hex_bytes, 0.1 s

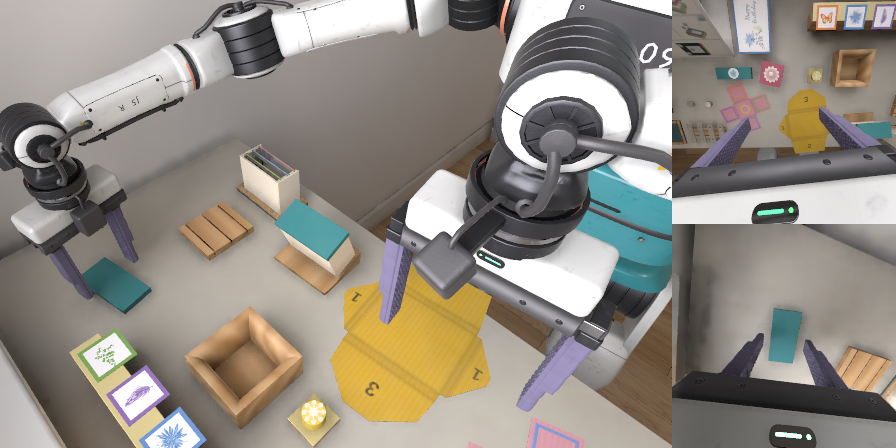R -340 597 448, 1 100 0, 55 -1 83, 74. L 120 385 209, 0 100 0, -80 0 59, 128. Base. Camera 638, 2 73 68, 100 -3 0

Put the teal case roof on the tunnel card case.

7FF8088178008008006B2800800800800800800000800800800
